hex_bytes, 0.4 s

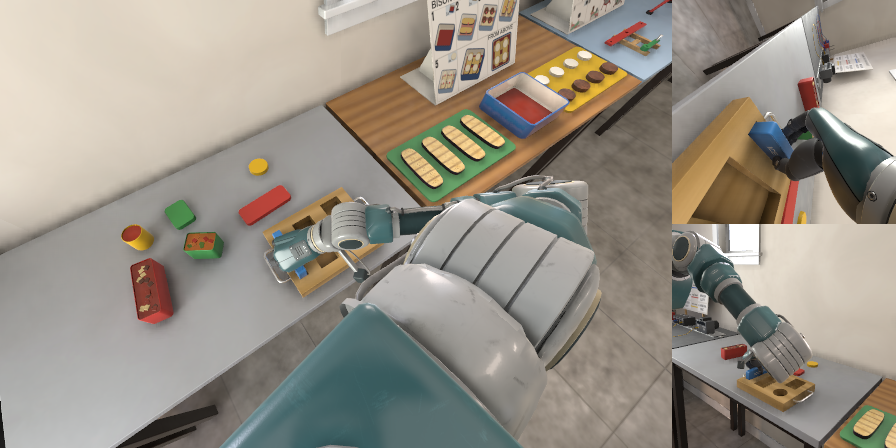R -113 634 251, -30 85 43, -83 -1 -56, 16, tips 15 30 124, 23 61 125, 6 62 125, -10 43 56, -22 41 51. Base. Camera 687, 0 88 47, 100 0 0

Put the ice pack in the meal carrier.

7FC8007FB800800800C8C7EE7238388178878207FE873822800800800800800800800800800
